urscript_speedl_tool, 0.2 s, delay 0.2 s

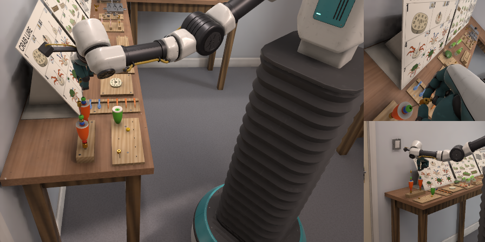R -243 508 764, 0 100 0, -45 0 89, 2, tips 17 34 106, 18 59 108, 6 43 74, -10 40 66, -22 39 59. Base. Camera 691, 6 62 78, 100 -10 0

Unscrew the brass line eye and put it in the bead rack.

speedl(in_tool([0.005, 0.001, 0.002, -0.02, -0.01, -1.06]), a=5)
rq_move(255)
set_thumb([0.002, 0.022, -0.014])
set_index([0.001, -0.005, -0.013])
set_middle([0.001, -0.002, -0.010])
set_ring([0.000, 0.000, -0.011])
set_little([0.003, 0.000, -0.009])
set_base([0.000, 0.000, 0.00])
